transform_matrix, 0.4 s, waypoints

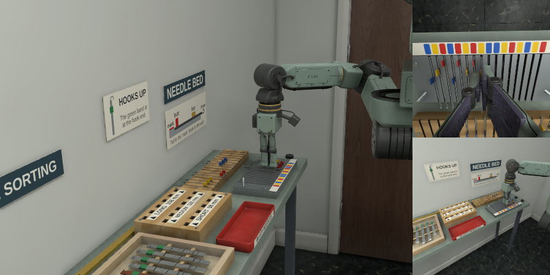R 565 -83 55, 0 0 -100, 2 100 0, 1. Base. Camera 220 1232 523, 37 -89 -28, -93 -37 -3
matrix: -1.000 0.015 0.001 0.565 0.015 1.000 0.001 -0.083 -0.001 0.001 -1.000 0.055; gripper: 0.001
base: 0.000 0.000 0.000

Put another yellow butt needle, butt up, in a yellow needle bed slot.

matrix: -1.000 0.015 0.002 0.566 0.015 1.000 -0.003 -0.081 -0.002 -0.003 -1.000 0.045
